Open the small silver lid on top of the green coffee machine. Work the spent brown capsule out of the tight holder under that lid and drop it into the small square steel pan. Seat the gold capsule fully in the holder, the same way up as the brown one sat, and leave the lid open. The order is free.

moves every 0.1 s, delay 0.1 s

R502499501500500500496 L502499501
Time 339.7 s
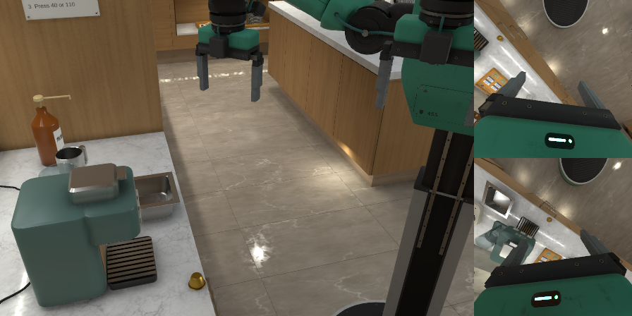C531 R497585455500600500587500451110e499526548 L566567391500600500587500450110e658509366

R499500501500501501500
R495502500499502502489
R488506499498504504500
R480510498497507507485
R471514497495510510500
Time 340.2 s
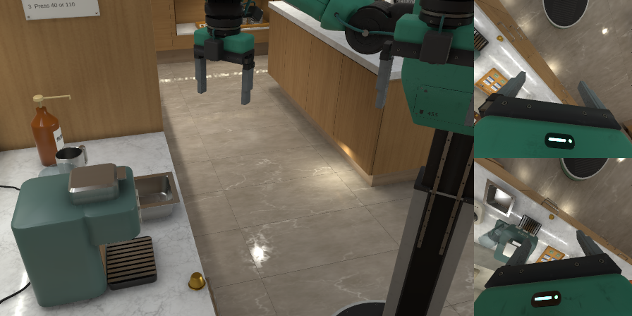C531 R493587454496600498585503447085e499527549 L566567391500600500587500450110e658509366

R465517496494512512485
R462519496494513512500
R462519497494513513488
R465519498494514513500
R468520499494514513489
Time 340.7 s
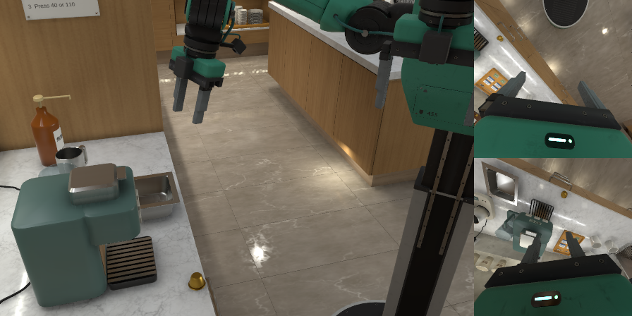C531 R473597452474596491569512429052e498531549 L566567391500600500587500450110e658509366

R472521500494513513500
R476521502494513513491
R480521504493513513500
R483522505493513513492
R486522506494513513500
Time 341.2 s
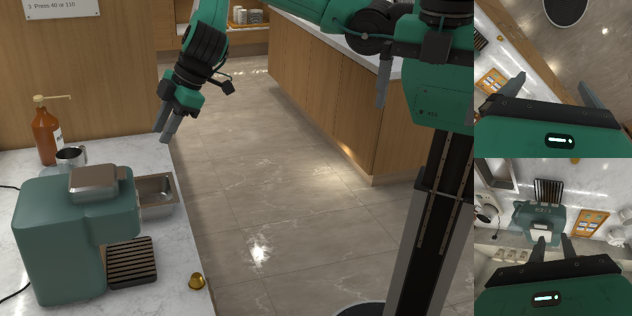C531 R458610452449585490543516411024e495536547 L566567391500600500587500450110e658509366

R488523507494513513494
R491523508494513513500
R493523509494514513493
R495523510494514513500
R496524511494513513496
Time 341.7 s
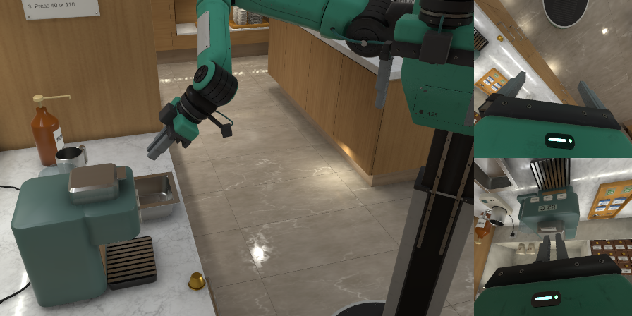C531 R452622456431572497518513403011e491545544 L566567391500600500587500450110e658509366

R496523511494513513500
R495522511494513513494
R496521510494512511500
R498519509495510510500e491496463
R499514507496508508500e493493464
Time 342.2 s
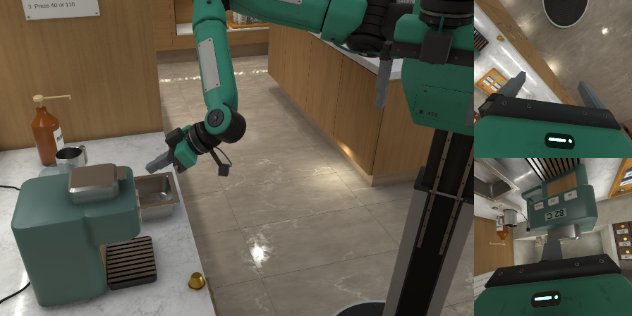C531 R449635461417555508493504400000e486547531 L566567391500600500587500450110e658509366

R500508504498505505500e496493471
R501503503499503502500e498496484
hold
hold
hold
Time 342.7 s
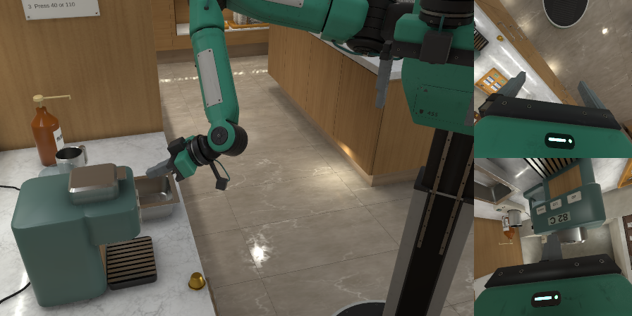C531 R449638462414550512486500401000e484545520 L566567391500600500587500450110e658509366

hold
R501499500
R500499499
R496498498500500501500e500496489
R490498496500500503500e500491479
R482498492500500504500e500486468 L502499500
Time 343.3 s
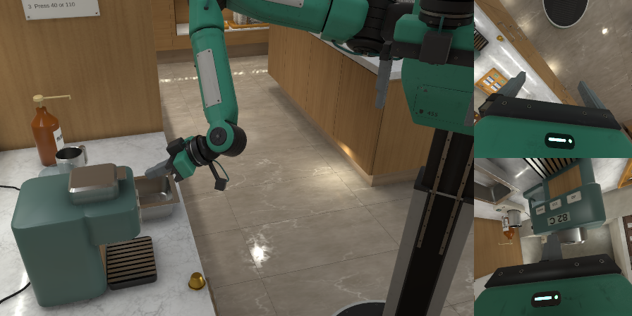C531 R448639461414550512486500401000e484544519 L566567391500600500587500450110e658509366

R477498491501500504500e501484463
R477498492e501490474
R480497496e501496488
R485491499e501497500
R490484500499500499500
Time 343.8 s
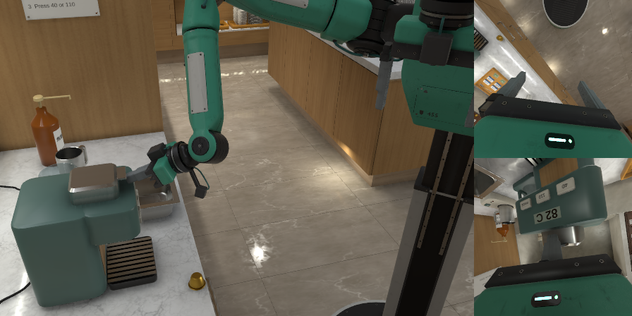C531 R436639457412546512486500401000e485538507 L566568390500600500587500450110e658509366

R491475500
R490468498500500498500
R486465496500500497500
R482465494499500497500
R477467493499500498500
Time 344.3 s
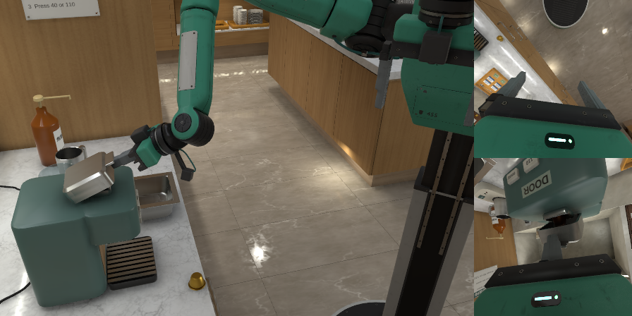C531 R429626456414549512487500401000e487531514 L566567391500600500587500450110e658509366

R473470493500500498500
R470475492500500497500
R467480491500500497500
R465486491500500498500
R464491491499500498500
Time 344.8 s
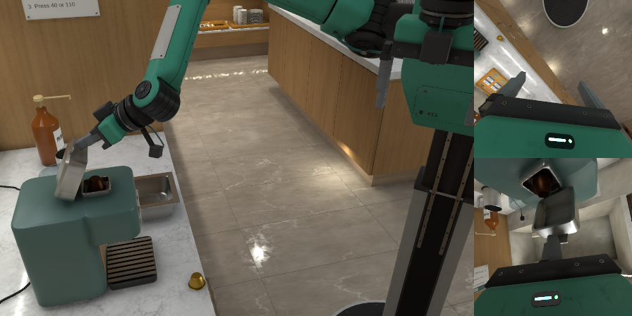C531 R414613452417554512487500401000e489526514 L566567391500600500587500450110e658509366

R468496492499500498500
R474499493
R482500496500500499500
R489500497
R496499499
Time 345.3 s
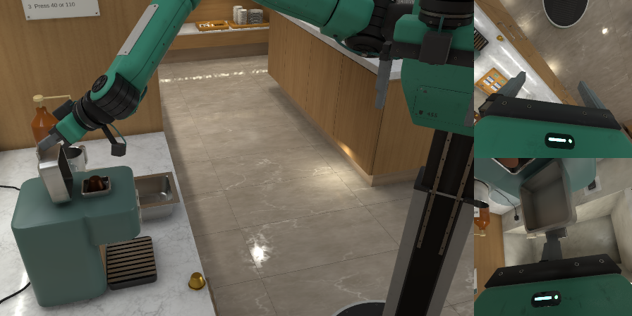C531 R397612447419557512486500401000e488529506 L566568391500600500587500450110e658509366

hold
R502498501
hold
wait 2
R503498501
R503497502
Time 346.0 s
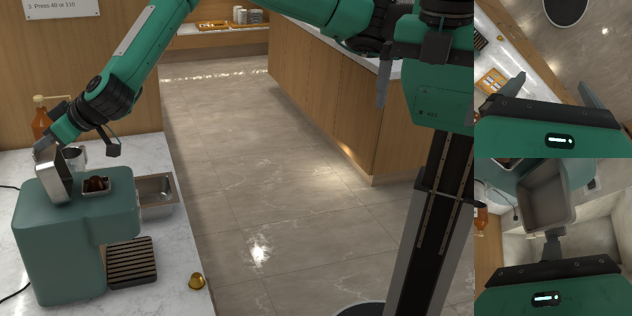C531 R396612447419557511486500401000e488529505 L566567391500600500587500450110e658509366

R503497502
hold
hold
hold
R505498501500499499510e499503503
R510498502500497497512
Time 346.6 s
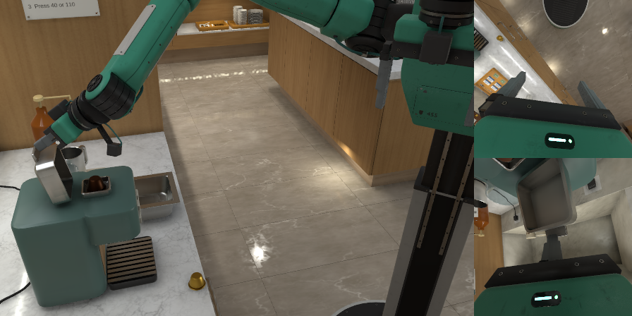C531 R396612447419557511486500401000e488529505 L566567391500600500587500450110e658509366

R518499504500495495500
R525499506500493493513
R532499507501491490500
R537500508501490488512
R536506507501489487500
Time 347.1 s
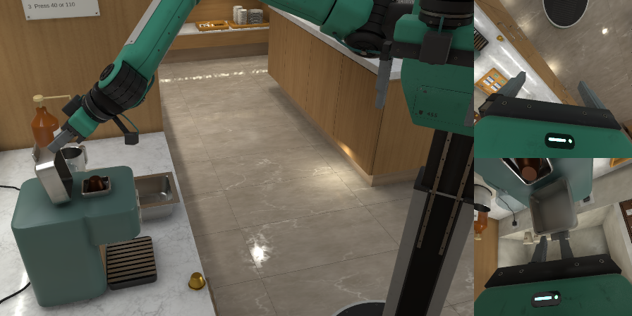C531 R406612449425566503497502400025e489527517 L566567391500600500587500450110e658509366

R532513507501488487511
R524522507501488487500e500513522
R517528507501488488507
R512529507501490489500
R509524506500492491503
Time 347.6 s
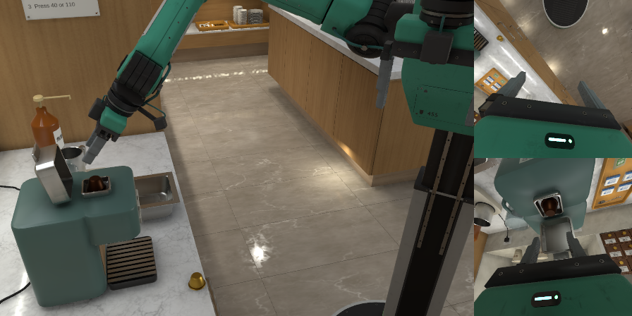C531 R420622453444582489521502402055e490533532 L566567391500600500587500450110e658509366

R507516504500494494500
R505509502500496496500
R504503501
hold
hold
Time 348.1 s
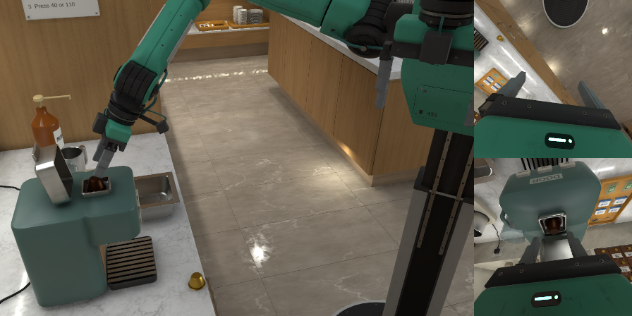C531 R422629454452587485529500404058e490536534 L566567391500600500587500450110e658509366

hold
R499502501500500500497
R497507500500500500494
R494511498
R492513497
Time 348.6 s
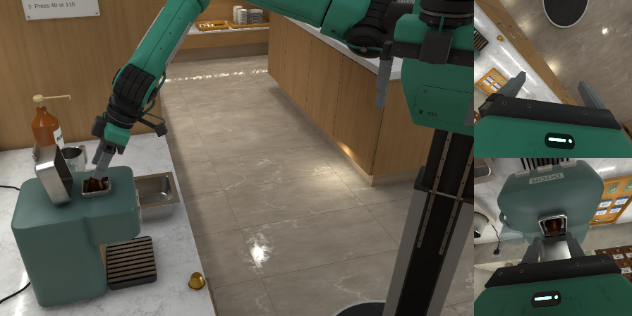C531 R421632454452587485529500404052e489536532 L566567391500600500587500450110e658509366

R493512497
R496509498
R499504500
R501499501500500501497
hold
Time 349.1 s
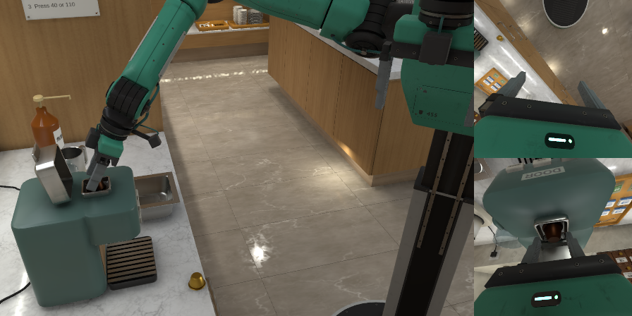C531 R417637452452587485529500404049e487538527 L566567391500600500587500450110e658509366

R502498501500500500460
R502498501500500500460
R501499501500500500469
hold
hold
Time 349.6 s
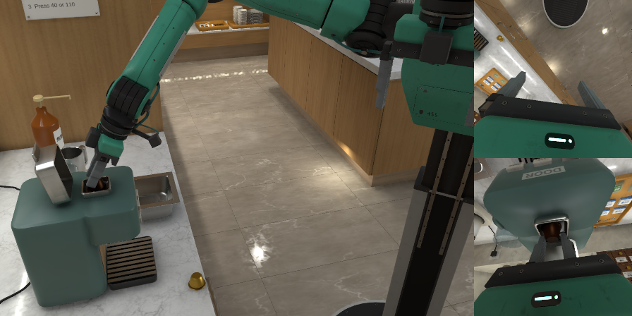C531 R417637452452587485529500404030e487538527 L566567391500600500587500450110e658509366

hold
R502494501
R502487501
R502478502
R504473507500501500500
R508479524500503499500
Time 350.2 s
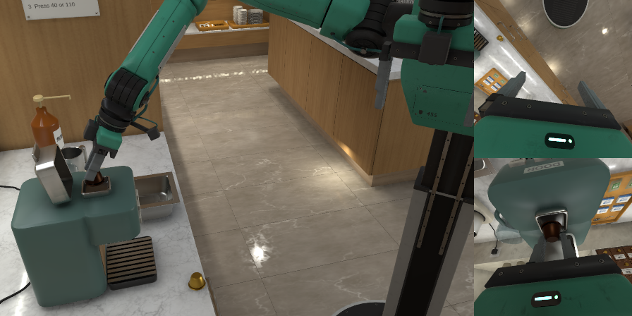C531 R417631453452587485529500404030e488537529 L566568391500600500587500450110e658509366

R512489540501504498500e511493528
R514498551501505497500e515479522
R514500555501505498500e516474517
R514505556501506497500e516478516
R514511555501506497500
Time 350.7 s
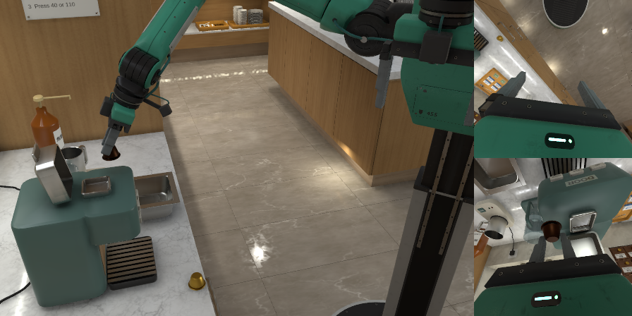C531 R423628476454588489522499402030e495529543 L566567391500600500587500450110e658509366

R514520552501506497500
R513528549501505497500
R511535543501505497500
R510540538501505498500
R509545532501505498500
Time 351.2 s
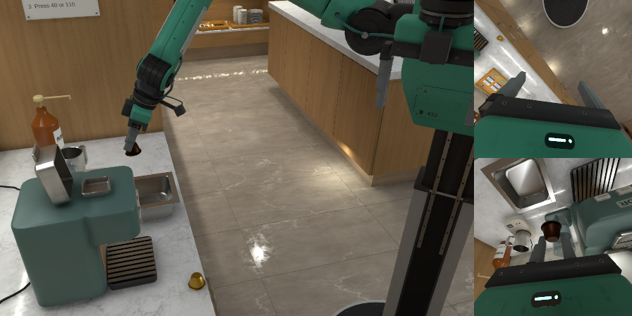C531 R428642501458591495512499401030e500524548 L566567391500600500587500450110e658509366

R509547528500504498500
R508548526500504498500
R508548524500504499500
R508545522501504499500
R507539519501503499500
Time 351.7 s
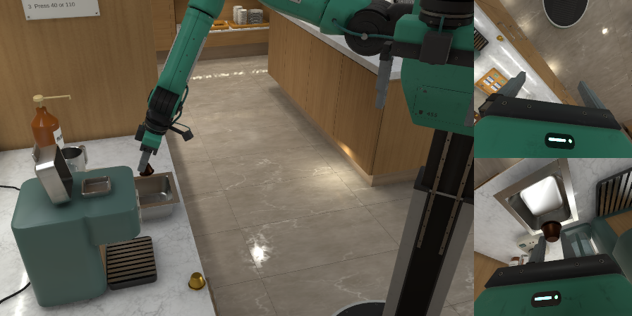C531 R431668515461592498504500400030e495539550 L566567391500600500587500450110e658509366

R505527514500502499500
R505516509
R503506504
hold
hold
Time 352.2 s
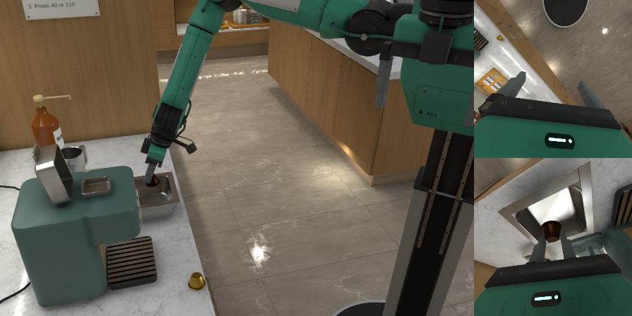C531 R432679521463593499501500400030e494550551 L566567391500600500587500450110e658509366

hold
R502504500
R501510500
R500518500
R499524499
R499529498
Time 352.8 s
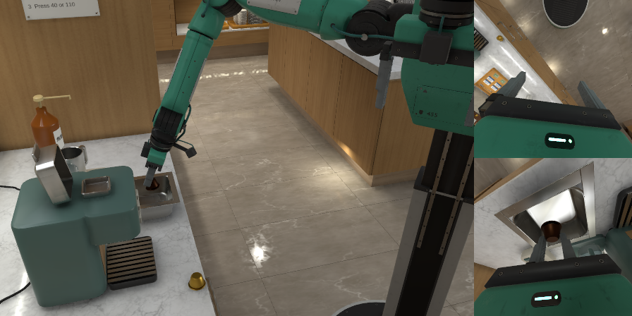C531 R432684520463593499501500400030e493555552 L566567391500600500587500450110e658509366

R499528498
R500521499
R501513500500500501517
R501505500
hold
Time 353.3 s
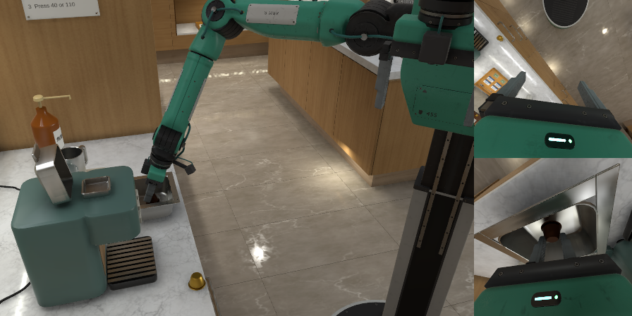C531 R431697520462593499501500400030e493569553 L566567391500600500587500450110e658509366

hold
hold
hold
R502493501
R502486501
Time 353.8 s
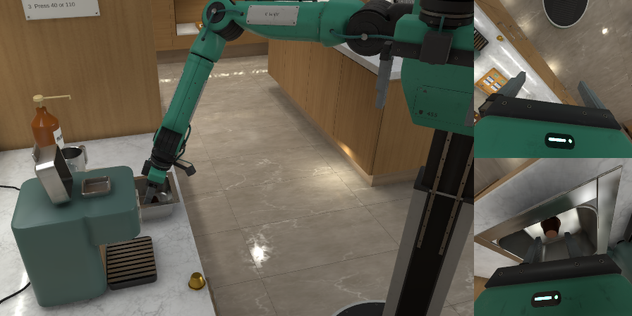C531 R431697520462593499501500400047e493570553 L566567391500600500587500450110e658509366

R502476501
R503467499500500500503
R508460495500499500500
R515461488500497500503
R526471478500493500500
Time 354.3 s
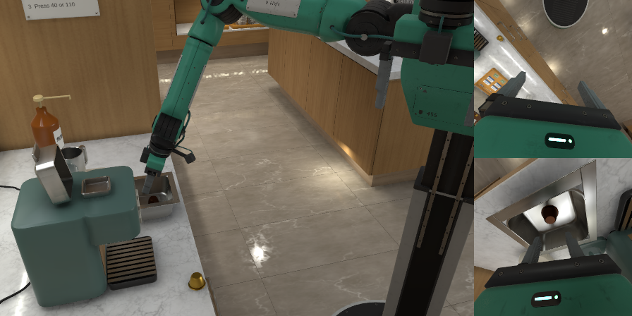C531 R432684519462593499502500400050e493556552 L566567391500600500587500450110e658509366

R535484469500491500500
R540492465500490500500
R540495464500490500505
R540497463500489500500
R539498461499489500500
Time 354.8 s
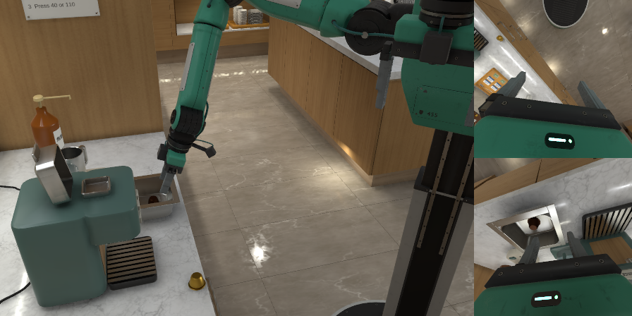C531 R449676503462592494517500401057e494547552 L566567391500600500587500450110e658509366

R537500459499489500500
R534503457500489500503
R530507455500488500500
R526510453499488500500
R521512452499488500500
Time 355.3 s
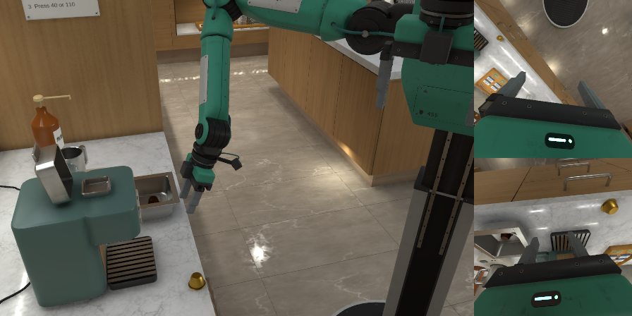C531 R468677478465592485539500408060e493564552 L566567391500600500587500450110e658509366

R518514451500488500503
R515516450500488500500
R513517451499488501500
R512515456499490501500
R510513463500492501500
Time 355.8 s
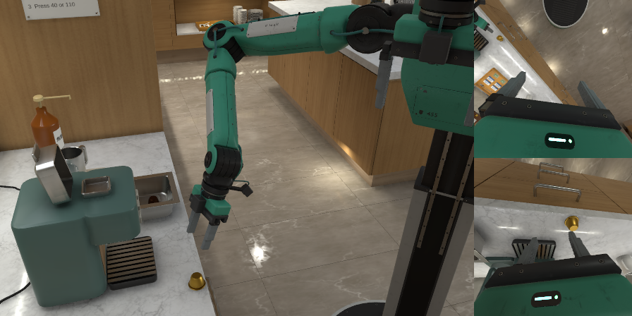C531 R475685455468592478557500418063e494588547 L566567391500600500587500450110e658509366

R507509475500494500500
R505505485500496500500
hold
R503499499
hold
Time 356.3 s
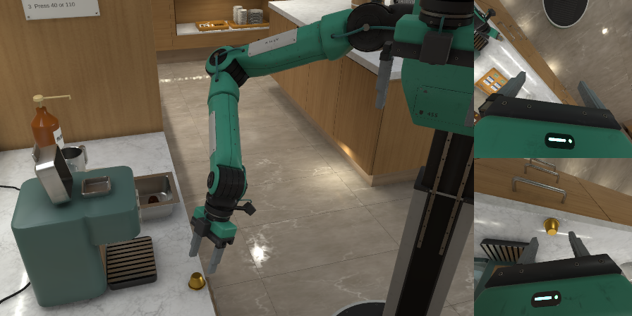C531 R478690442470592475564500423063e495601541 L566567391500600500587500450110e658509366

R501499500
hold
R499502499
R498506499499500500494
R496511498
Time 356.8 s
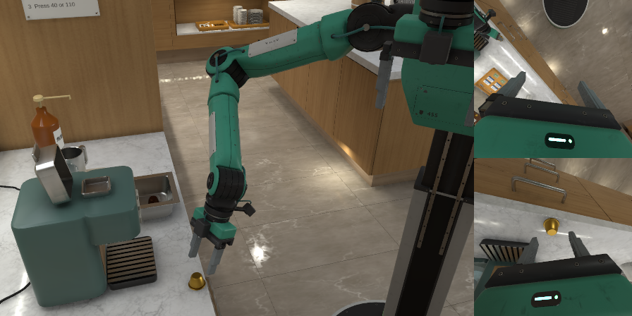C531 R477691442470592475564500423063e495601540 L566567391500600500587500450110e658509366

R494514497500499501491
R493515496
R493514496500500500500
R495511496
R497508498
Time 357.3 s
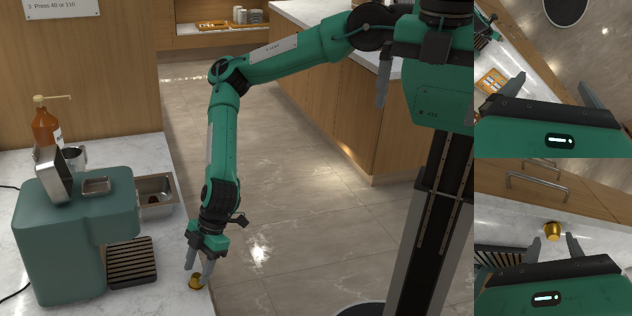C531 R473699440470592475565500424052e497607538 L566567391500600500587500450110e658509366

hold
R501500500500500500497
R501499500500500500497
R501499500500500501460
R501498501500500501460
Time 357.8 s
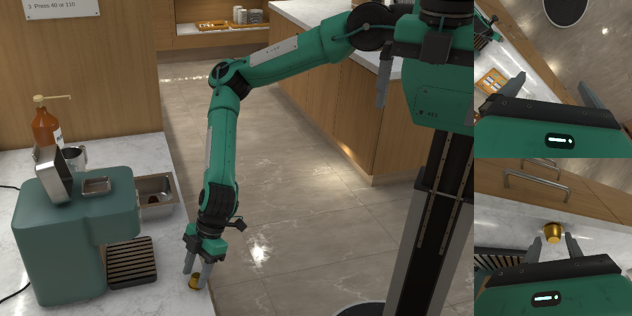C531 R472701440470592475565500424039e497608536 L566567391500600500587500450110e658509366

R501498501500500500468
hold
hold
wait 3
R502494500
R502486501
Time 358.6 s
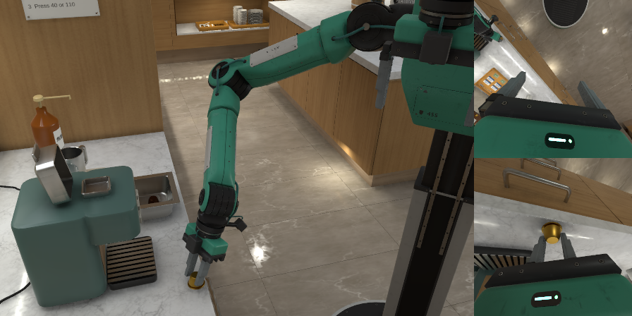C531 R472700440470592475565500424031e497608536 L566567391500600500587500450110e658509366

R501474501
R500464500
R498454501500502500500
R496448502500503500500
R494446502500505500500
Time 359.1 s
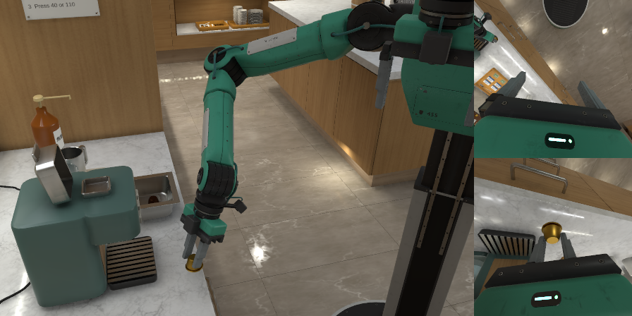C531 R472683440469592475563500423031e494600539 L566567391500600500587500450110e658509366

R492446502500506500500
R491445502500506500500
R490445503500506500500
R489446504500507500500
R487448504500507500500
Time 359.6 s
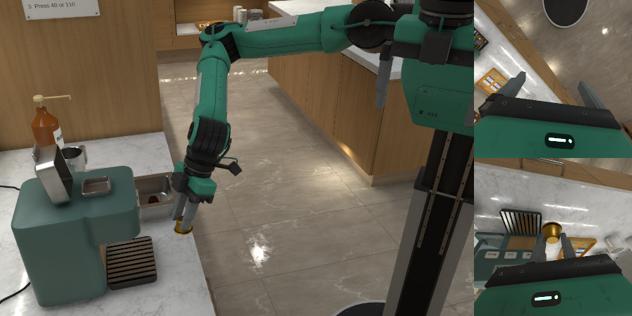C531 R467655441467592478555500416031e491584543 L566567391500600500587500450110e658509366

R482450505500507500500
R477454506501507500500
R469461508501508500500
R463469509500508500500
R457481511500507501500
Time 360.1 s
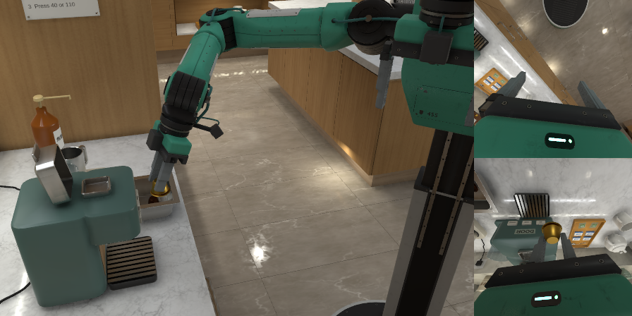C531 R454631444465592483543500410031e490575545 L566567391500600500587500450110e658509366

R454491512500506501500
R453499512500506501500
R454503511500506501500
R458504510500505501500
R464503509500504501500
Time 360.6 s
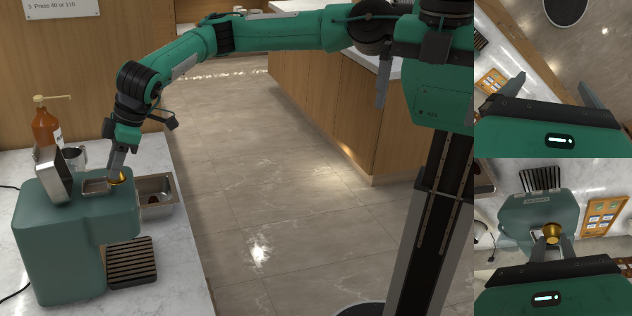C531 R429629450464592487533500405031e489578542 L566567391500600500587500450110e658509366

R474501507500503501500
R485501505500502501500
R494500503
hold
hold
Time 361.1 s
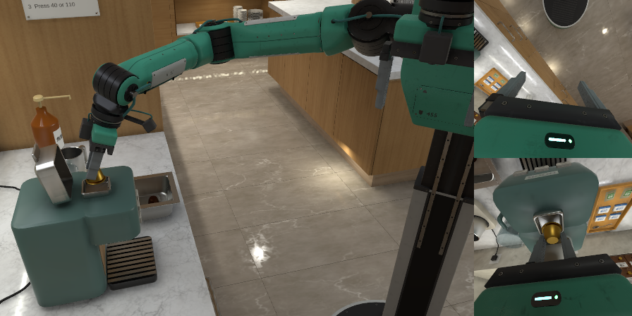C531 R418630453463592489529500404031e489582538 L566567391500600500587500450110e658509366

hold
R501502501
R500506502
R500509502
R501510502
R502510501
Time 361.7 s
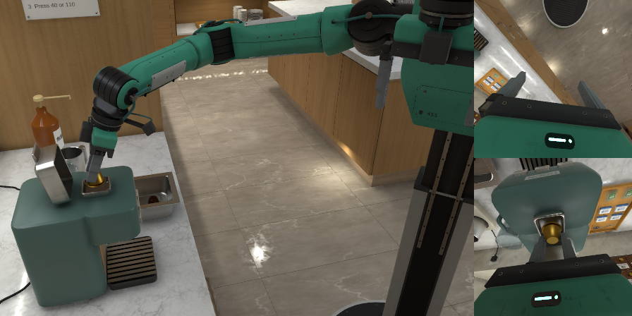C531 R418633453463592489529500404031e489582538 L566567391500600500587500450110e658509366

R502508501
R502505501
R502502501
hold
R502501501
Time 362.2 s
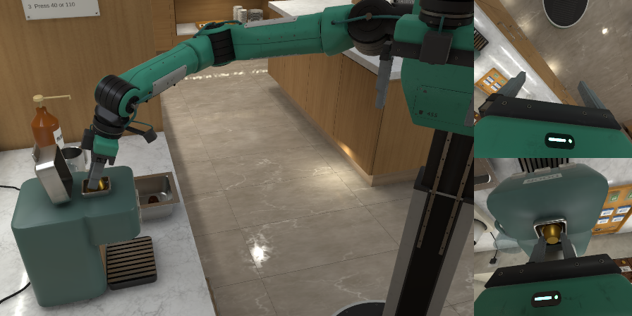C531 R418637453462592489529500404031e489583538 L566567391500600500587500450110e658509366

hold
hold
R502499501
hold
hold
hold
R502498501
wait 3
R502498500500500500517
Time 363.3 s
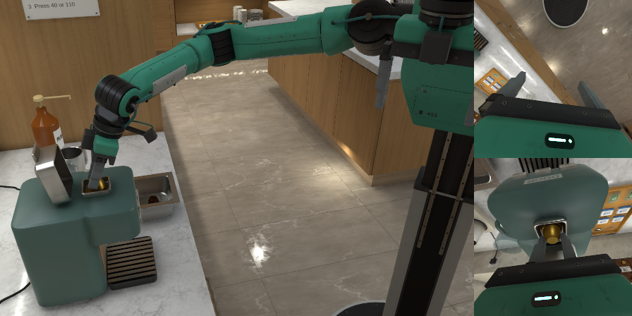C531 R418637454463592489529500404031e489583538 L566567391500600500587500450110e658509366

hold
hold
hold
hold
R502494501
R503487501500500500505
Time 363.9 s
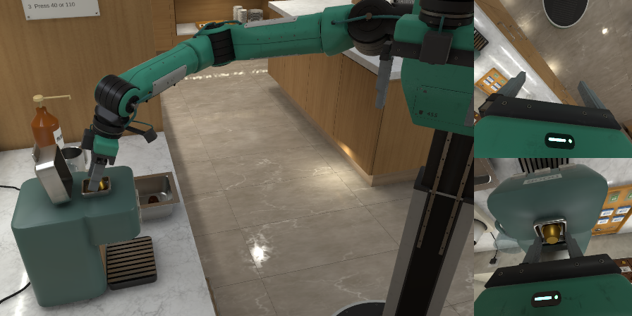C531 R418637453463592489529500404048e489583538 L566567391500600500587500450110e658509366

R507475502
R514467504500500500512
R526464509
R538466513500500500513
R545470515
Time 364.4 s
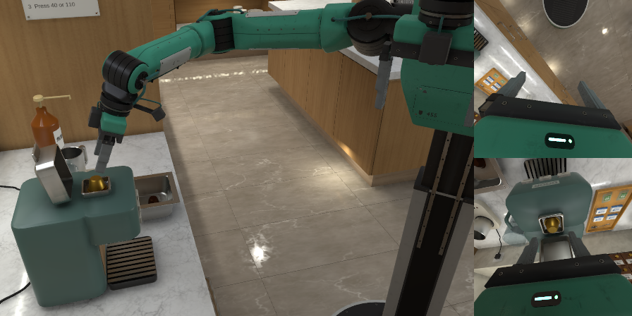C531 R425623456463592489529500404074e489576543 L566568391500600500587500450110e658509366

R546474515500500500509
R542478514
R536482511500501499503
R526487507
R516492505
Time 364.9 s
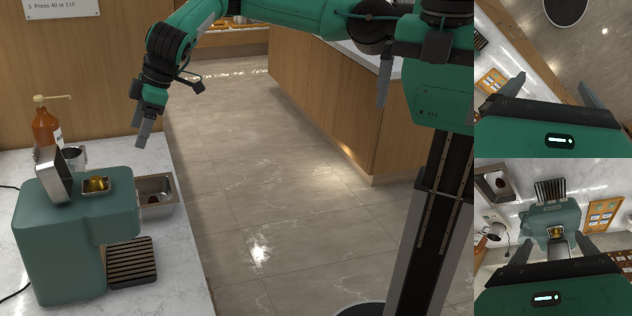C531 R446611462462592489528501404089e496554556 L566567391500600500587500450110e658509366

hold
R503499502
R502499501
hold
hold
